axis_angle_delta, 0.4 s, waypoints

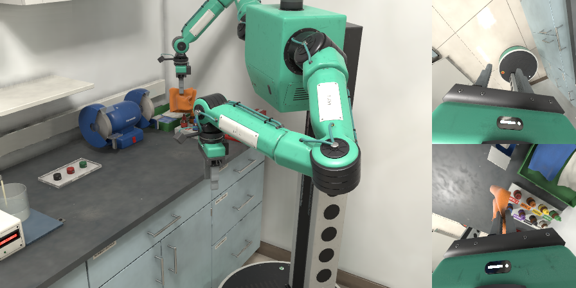R 278 -642 229, 1 4 -100, -19 -98 -4, 8. L 387 276 244, 0 0 -100, -1 -100 0, 54. Base. Camera 685 1357 832, -25 -88 -39, -96 27 1

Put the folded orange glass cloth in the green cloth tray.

right position: -0.5 -14.2 -0.1; rotation: 0.10 -0.03 -0.99 22.8; gripper: 0.5
left position: 0.0 0.0 0.0
base: 0.0 0.0 0.0
